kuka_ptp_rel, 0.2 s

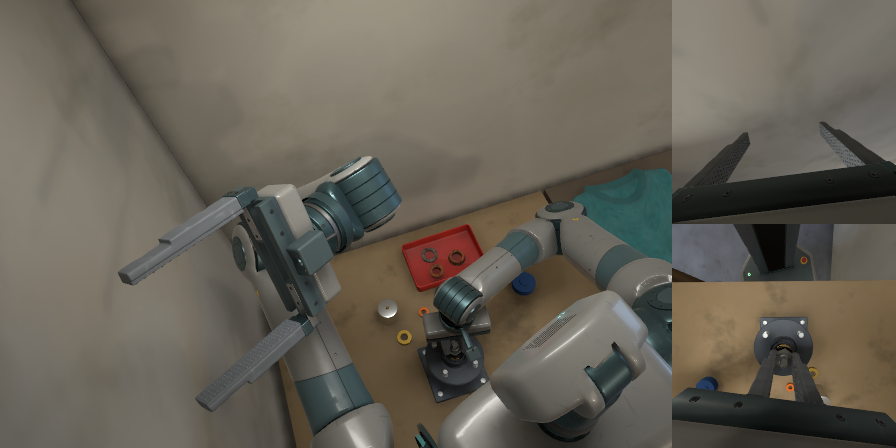R joints 49 19 -80 136 -122 112 128, 327 -39 157, 0 0 -100, 36 93 0, 27. L joints 91 0 -26 125 -111 -83 -166, 238 324 946, -36 88 30, -60 3 -80, 128. Torso joints 856. Camera -9 212 1379, 53 -12 -84, -45 -88 -16

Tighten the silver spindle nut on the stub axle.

R: GRIP(0.0)
